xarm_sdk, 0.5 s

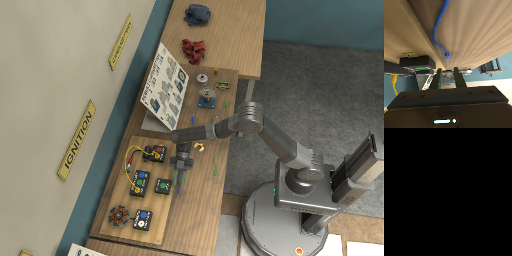R 649 132 59, 0 82 -57, -100 1 0, 28. Base. Camera 454 674 1420, 12 -53 -84, -98 -18 -3
arm.set_servo_cartesian([649.4, 131.9, 59.3, 179.7, 55.2, -90.7])
arm.set_gripper_position(216)
base.move(0.0, 0.0, 0.0)

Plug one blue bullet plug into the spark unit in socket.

arm.set_servo_cartesian([646.3, 139.0, 41.6, 180.3, 55.1, -92.5])
base.move(0.1, -0.2, 0.0)
